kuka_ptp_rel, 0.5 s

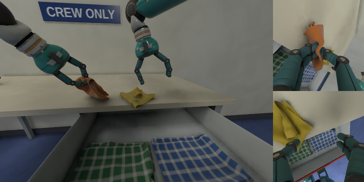R joints 122 39 -98 73 -78 95 -20, 559 -122 906, -8 -33 -94, -21 -92 33, 94, tips 0 -56 146, 12 55 147, -12 55 147. L joints 112 81 -102 118 -117 27 40, 571 163 897, 54 -44 -72, 54 -47 70, 0, tips 0 9 147, 12 -6 147, -12 -5 148. Torso joints 412. Base. Head -6 20. Camera 192 -9 983, 93 -9 -34, -10 -99 0

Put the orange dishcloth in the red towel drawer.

R: PTP_REL {A1 -0.57, A2 -0.16, A3 0.25, A4 -0.19, A5 -0.31, A6 0.01, A7 -0.05}
R: GRIP(94.3)
L: PTP_REL {A1 -7.22, A2 -6.54, A3 10.00, A4 13.45, A5 -23.51, A6 27.23, A7 36.87}
SET_torso({t1 1.6})
